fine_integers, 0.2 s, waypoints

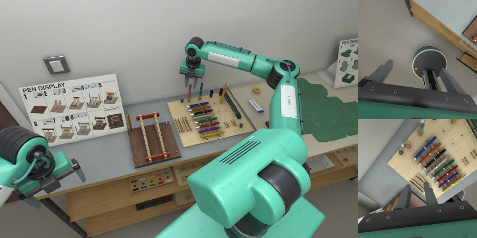R 648 -394 215, 0 1 -100, -83 -55 -1, 30. L 426 282 331, 0 0 -100, 0 -100 0, 110. Camera 45 201 915, 50 -44 -75, -63 -78 4
64814,-39405,21492,-27600,14809,11,2956,42584,28212,33121,-31413,-9,28,11000

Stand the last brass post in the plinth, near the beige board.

63499,-44642,21592,-28702,12757,65,2956,42578,28218,33111,-31408,-4,26,11000
